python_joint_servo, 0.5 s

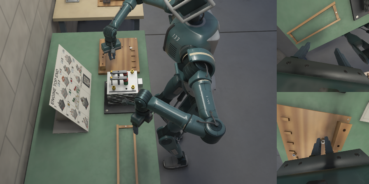R joints 77 47 -97 101 77 -76 -54, 447 -210 53, 1 -1 -100, 93 37 0, 13. L joints 119 97 -112 128 -88 97 -9, 300 395 212, 0 -1 -100, -66 -75 1, 82. Torso joints 439. Base. Camera 367 1119 1382, -4 -62 -79, -100 6 1
right.servo_j([1.340, 0.812, -1.694, 1.768, 1.340, -1.324, -0.948])
right.gripper.move(0.013)
left.servo_j([2.082, 1.689, -1.953, 2.238, -1.531, 1.700, -0.154])
left.gripper.move(0.082)
torso.move(0.439)
base.move(0.000, 0.000, 0.000)

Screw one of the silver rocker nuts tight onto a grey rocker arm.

right.servo_j([1.526, 0.642, -1.652, 1.845, 1.502, -1.480, -1.563])
right.gripper.move(0.007)
left.servo_j([2.083, 1.689, -1.952, 2.238, -1.530, 1.702, -0.154])
